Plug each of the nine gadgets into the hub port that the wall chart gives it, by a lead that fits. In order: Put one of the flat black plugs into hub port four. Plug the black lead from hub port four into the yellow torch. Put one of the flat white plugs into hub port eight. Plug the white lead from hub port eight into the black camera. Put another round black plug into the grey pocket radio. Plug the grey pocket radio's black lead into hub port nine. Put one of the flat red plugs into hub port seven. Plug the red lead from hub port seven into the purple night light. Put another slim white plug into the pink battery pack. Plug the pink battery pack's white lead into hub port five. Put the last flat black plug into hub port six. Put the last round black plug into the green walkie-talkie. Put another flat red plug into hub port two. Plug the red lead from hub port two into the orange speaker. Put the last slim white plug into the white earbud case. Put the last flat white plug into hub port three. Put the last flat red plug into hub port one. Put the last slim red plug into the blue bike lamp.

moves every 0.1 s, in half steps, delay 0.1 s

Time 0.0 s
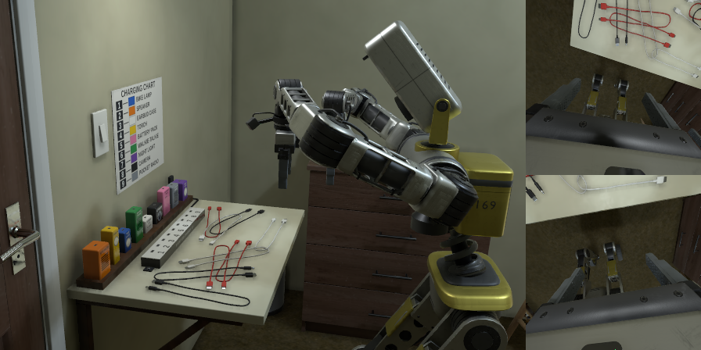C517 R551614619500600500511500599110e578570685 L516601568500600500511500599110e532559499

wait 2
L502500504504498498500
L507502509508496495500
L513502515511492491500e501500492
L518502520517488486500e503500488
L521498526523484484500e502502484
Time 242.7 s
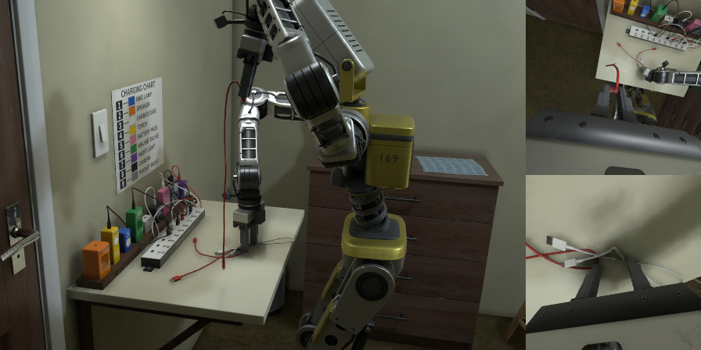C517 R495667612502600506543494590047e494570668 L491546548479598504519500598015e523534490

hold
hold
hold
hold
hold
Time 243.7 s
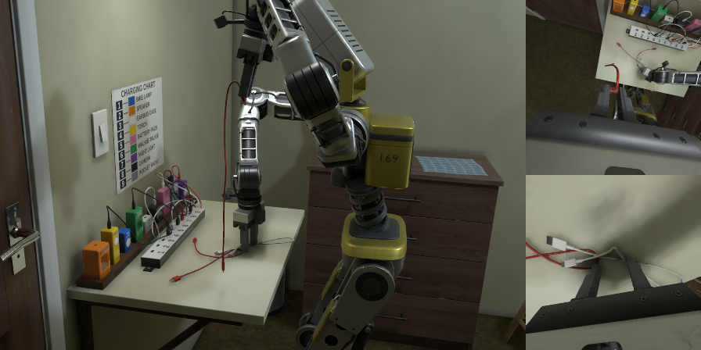C517 R495667612502600506543494590047e494570668 L491546548479598504519500598015e523534490

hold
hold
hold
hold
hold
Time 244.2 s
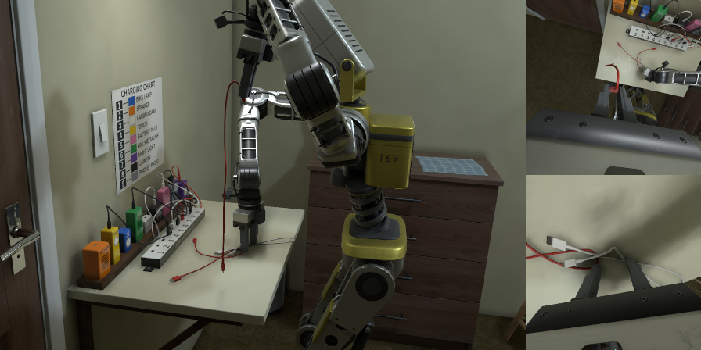C517 R495667612502600506543494590047e494570668 L491546548479598504519500598015e523534490

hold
R500492500 L499500510500490500500
R500478500 L500500520500478500500e487488513
R498454504498500500500 L503500536500462500500e476478524
R499436514498500500496 L505500548500448500500e475468537
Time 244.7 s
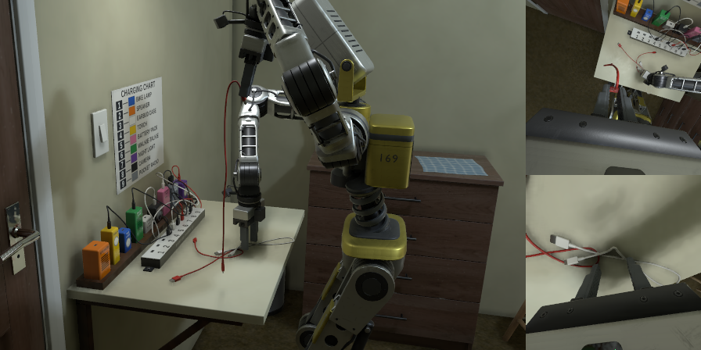C517 R495664612503600506543494590047e495569668 L491546551479598502508500600015e522532492

R498430538494496501500 L505500556500440500500
R498434564490494501492 L506504558502440500500
R498436587486492501500e551452614 L500520558502448500500e482464546
R499438599486490499494 L489542557500458500500e470478541
R498438605486490499500 L475574555500474500500
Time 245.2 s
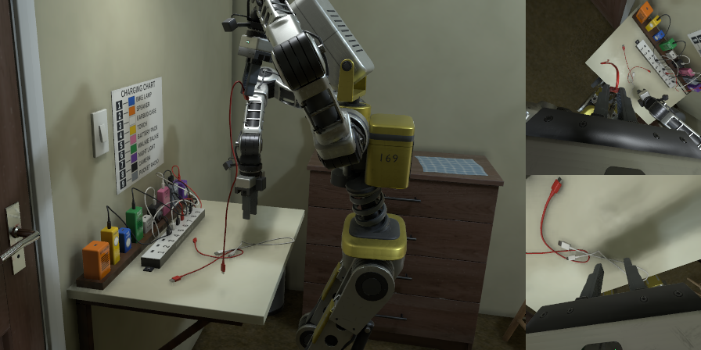C517 R494646627501600497538502592031e502556687 L491549565481598492459500591015e517522503

R498440607484490500496 L465602554
R498442607484490502500 L461616552502498502500
R498446609486490501500 L459618552e451512535
R498454611486490499500 L452616549502506500500e447514539
R499460615486490499500 L446614541502512498500e443524540
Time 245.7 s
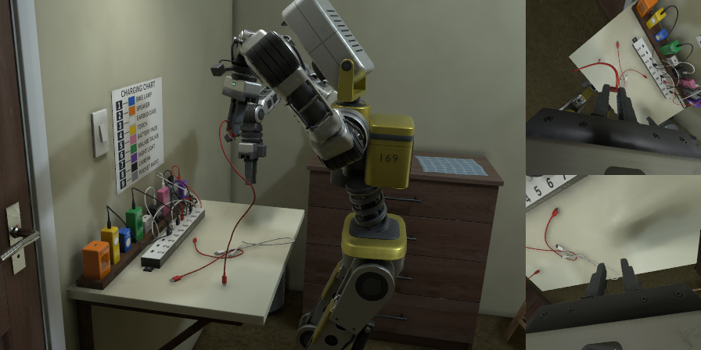C517 R494630656501598482529517594027e530554719 L482577579481598490451500587015e505523513

R497464617486490499500 L437610534502520498500
R497466617486490499500 L430606527502526498500
R499468613486490499500 L426604525502528498500
R498470607488492499500 L424604523502528498500
R498478583490494501500e531508505 L422604524500530498500e453554533
